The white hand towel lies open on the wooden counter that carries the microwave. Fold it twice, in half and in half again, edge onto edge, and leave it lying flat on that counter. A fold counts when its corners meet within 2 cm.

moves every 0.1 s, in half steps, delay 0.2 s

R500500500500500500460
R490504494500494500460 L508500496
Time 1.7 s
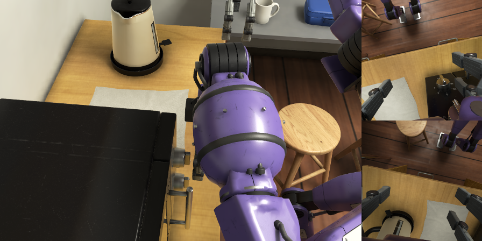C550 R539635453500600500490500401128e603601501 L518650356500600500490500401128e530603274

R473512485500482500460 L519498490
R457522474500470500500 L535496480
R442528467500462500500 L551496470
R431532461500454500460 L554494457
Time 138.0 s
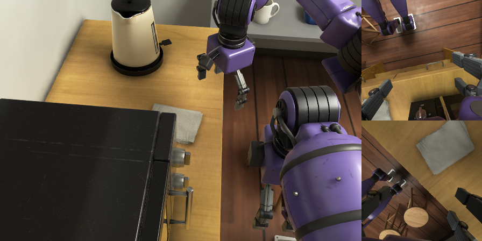C550 R530658410500600500453500588128e565600486 L545649330500600499490499401128e557600247

hold
hold
hold
hold
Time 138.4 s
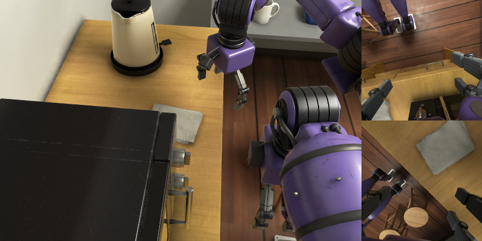C550 R530658410500600500453500588128e565600486 L545649330500600499490499401128e557600247

done
